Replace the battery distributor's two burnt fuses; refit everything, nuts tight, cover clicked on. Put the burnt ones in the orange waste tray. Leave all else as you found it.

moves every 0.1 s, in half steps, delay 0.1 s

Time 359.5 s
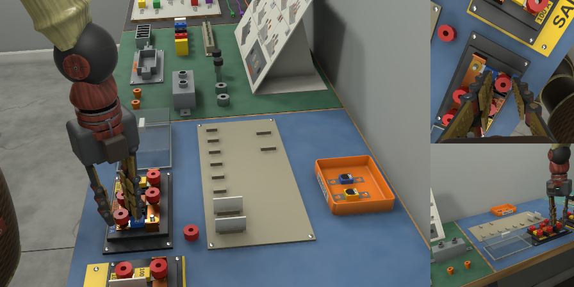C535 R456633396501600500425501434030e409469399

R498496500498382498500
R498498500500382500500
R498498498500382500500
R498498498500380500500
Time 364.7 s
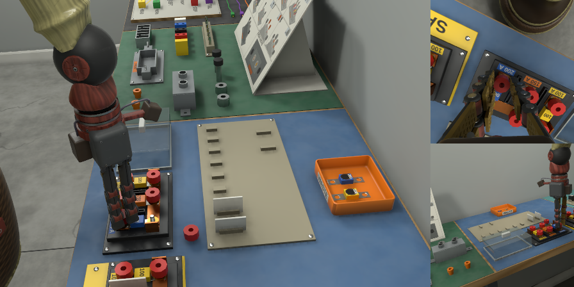C535 R455633396501600500454500589023e409469398

R500496498500504500500
hold
hold
R496498499500490498500
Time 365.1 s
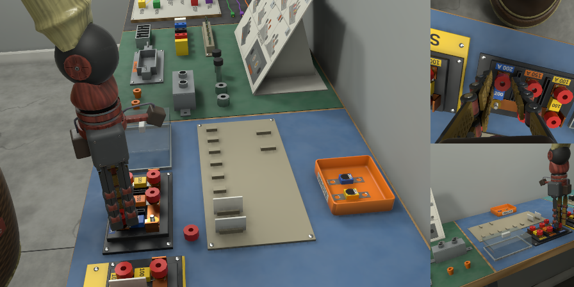C535 R456633396501600500465500594031e410469399

R496498499500450498500
R496496497500406500500
R498496498500386500500
R498496498500382500500
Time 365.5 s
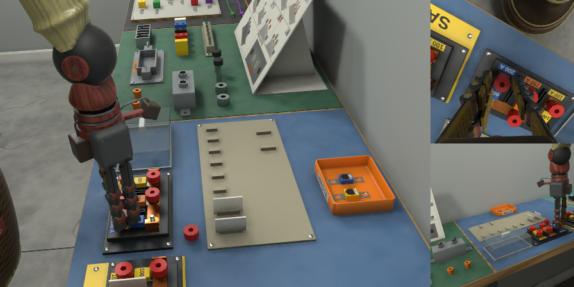C535 R455633396501600500434501575031e409469398

R498496498500380500500
R498496500500380500500
R498498500498380500500
R498498498498382500500
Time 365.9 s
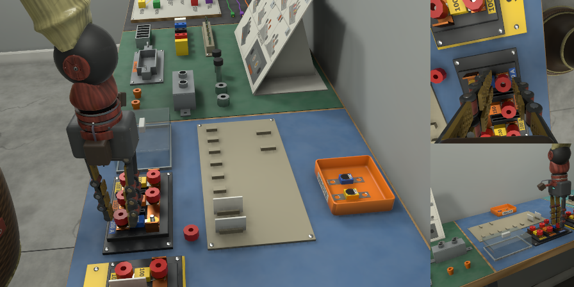C535 R456633396501600500400501495031e409469398

R498496498500382500500
R496496497500382500500
R496498497500380500500
R498498500500380500500
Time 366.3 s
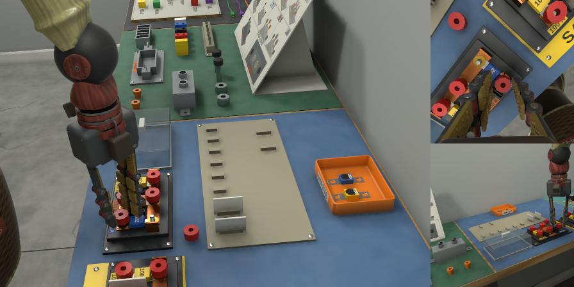C535 R456633396501600500442500419031e409469399

R498498500500382500500
R498496498500382500500
R498496498500380500500
R498496498500380500500
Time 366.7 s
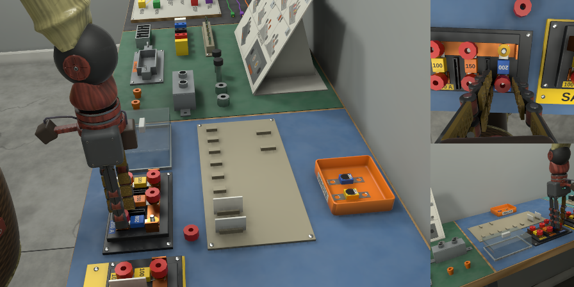C535 R455633396501600500527500404031e409469399

R496498499500382500500
R498498500500382498500
R498498498500380498500
R498496498498380500500
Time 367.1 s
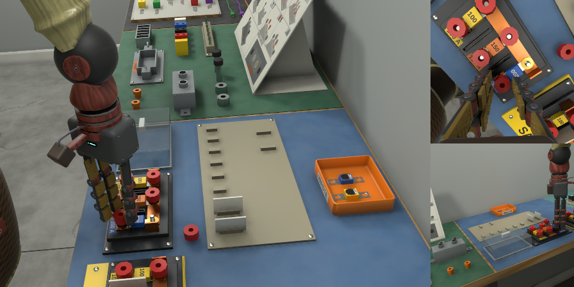C535 R456633396501600500592499461031e409469398

R498496498498382500500
R498498500500382500500
R496498499500382500500
R498498498500390500500
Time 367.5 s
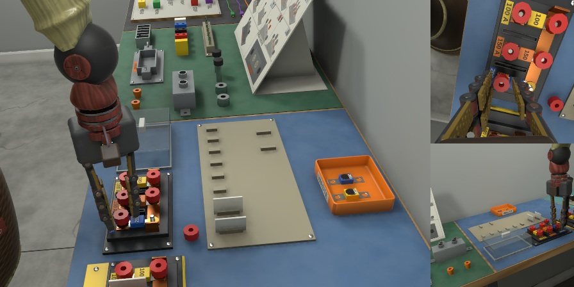C535 R456633396501600500588500548031e409470399

R498498498500430498500
hold
R496496499500496500500
hold
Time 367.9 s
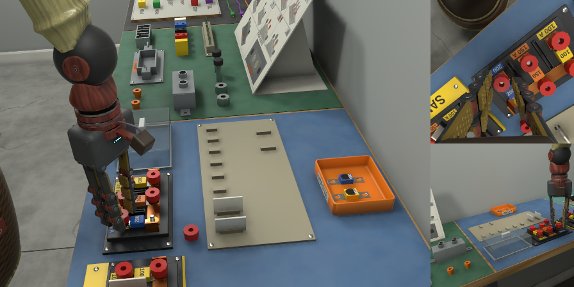C535 R456633396501600500551499586031e409470398

hold
R498498498500502500488
hold
hold
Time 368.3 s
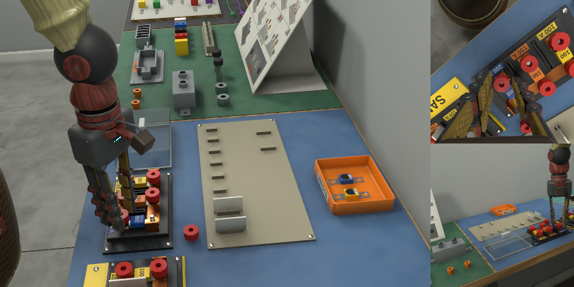C535 R455633396501600500551500586031e409470399

hold
hold
hold
hold
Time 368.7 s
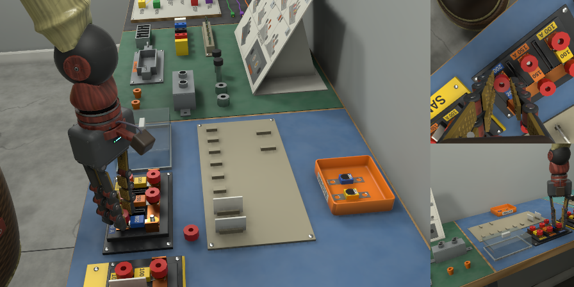C535 R456633396501600500552500586024e409470399

R498496498500500500495
R498496498500508500500
R498496498500550500500
R498496498500594500500
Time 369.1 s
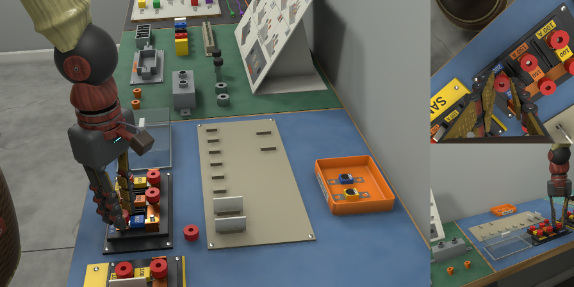C535 R456633396501600500558500582023e409470399

R498496498500614500500
R498496500502618500500
R498496500502618500500
R498496500500620500500
